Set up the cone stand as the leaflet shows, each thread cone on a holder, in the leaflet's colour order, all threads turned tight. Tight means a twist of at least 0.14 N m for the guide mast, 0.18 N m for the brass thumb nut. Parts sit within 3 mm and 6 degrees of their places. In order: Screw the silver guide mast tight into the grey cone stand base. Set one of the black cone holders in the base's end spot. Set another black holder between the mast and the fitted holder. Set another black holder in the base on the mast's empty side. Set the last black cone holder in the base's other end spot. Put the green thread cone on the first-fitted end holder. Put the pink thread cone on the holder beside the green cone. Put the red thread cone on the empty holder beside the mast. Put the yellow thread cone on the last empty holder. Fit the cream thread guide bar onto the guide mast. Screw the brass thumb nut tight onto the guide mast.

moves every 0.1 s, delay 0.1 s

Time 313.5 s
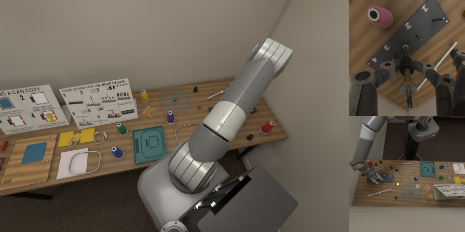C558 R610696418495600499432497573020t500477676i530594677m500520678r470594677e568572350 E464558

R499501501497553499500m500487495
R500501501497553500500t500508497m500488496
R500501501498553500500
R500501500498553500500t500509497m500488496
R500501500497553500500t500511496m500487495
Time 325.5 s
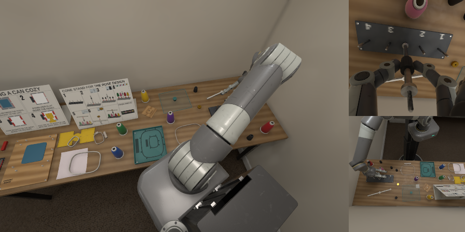C558 R611697418495600499404495471020t500477675i530621660m500521678r470621660e575575345 E464558

Ri500492506m500476490r500492506
R500499500500502500500t500513495i500492506m500478491r500492506
R500499500499513499500t500513496i500492506r500492505
R500499499499526499500t500512496i500492505m500479492r500492505e497498502
R500499499498539500500r500492505
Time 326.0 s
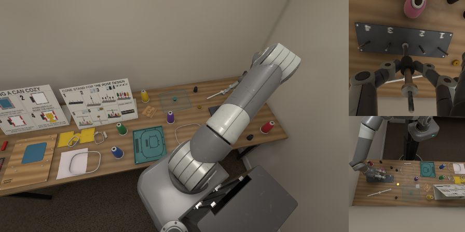C558 R611697418496600499400496491020t500477675i530609669m500521678r470608669e574574345 E464558

R501499499498549500500i500497502m500480493r500492505
R500499500497552499500t500512496i500496502m500481493r500492505
R500499499497553499500t500511496i500495502r500493503
R500499499498554500500t500510496i500497501m500482493
R499499499498553500500t500510497i500496502m500484494
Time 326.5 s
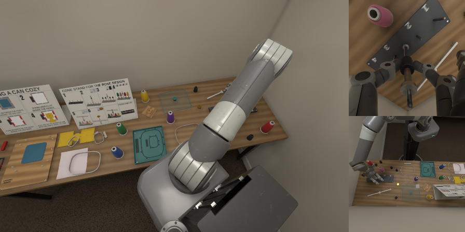C558 R611696418496600499432498573020t500477675i530602673m500521678r470598675e568573350 E464558

R499499500497552499500t500509497i500494503r500497501
R499499500497553499500m500485495
R499499500498553500500t500509497m500486495
R499499500498553500500i500497501
R499499500497553500500t500509497m500487496
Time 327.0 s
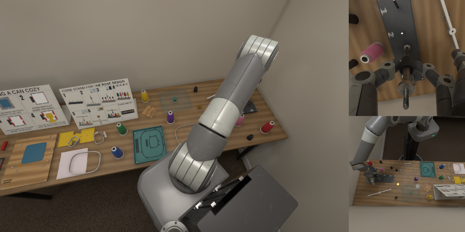C558 R611696418495600500528502596021t500476676i530596676m500520678r470595676e560573355 E464558

R499499500497553499500m500488496
R499499500497553499500t500508497
R499499500498553500500m500489496
R499499501498553500500
R499499501497553500500t500508497m500490497
